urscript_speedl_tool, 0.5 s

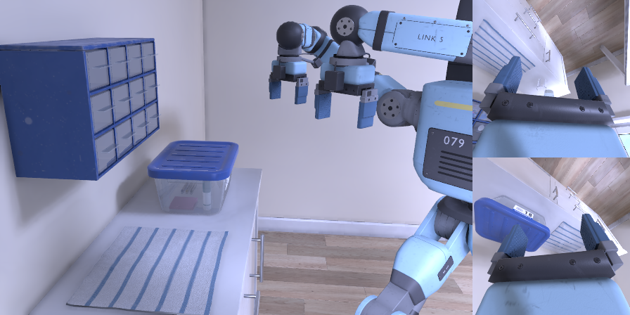R 151 206 1213, 0 100 0, 62 0 -79, 94. L 216 179 821, 0 100 0, 62 0 -78, 94. Camera 557, 0 31 95, 100 0 0

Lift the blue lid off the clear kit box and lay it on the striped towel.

speedl(in_tool([-0.008, -0.077, -0.003, -0.02, -0.07, 0.20]), a=5) # right
rq_move(0) # right
speedl(in_tool([0.000, 0.001, 0.000, 0.00, 0.00, 0.00]), a=5) # left
rq_move(0) # left
